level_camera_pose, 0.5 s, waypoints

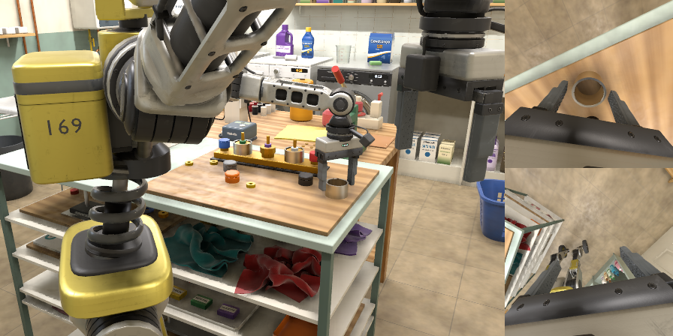R 213 168 511, 0 100 0, 33 0 -95, 110. L 213 437 1092, 0 100 0, -91 0 -42, 76. Base. Camera 482, 0 34 94, 100 0 0
R553542378500600500533500405110 L553609523500600500409500458076 B500500500

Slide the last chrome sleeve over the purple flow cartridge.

L553610523500600500409500458036
